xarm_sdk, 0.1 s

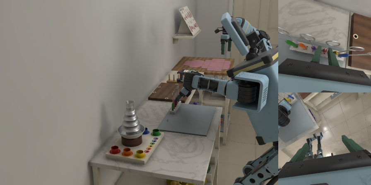R 387 -302 1196, 0 1 -100, 0 -100 -1, 110. L 631 -32 872, 59 19 -78, 30 -96 0, 23. Base. Camera -383 1779 1676, 56 -76 -34, -81 -58 -4
right.set_servo_cartesian([386.5, -301.7, 1196.2, -179.7, 0.1, 0.0])
right.set_gripper_position(850)
left.set_servo_cartesian([631.1, -32.5, 871.6, -179.7, -38.4, 17.1])
left.set_gripper_position(175)
base.move(0.0, 0.0, 0.0)

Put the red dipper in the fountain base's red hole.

left.set_servo_cartesian([631.1, -32.5, 872.6, -179.7, -38.5, 17.1])
left.set_gripper_position(67)
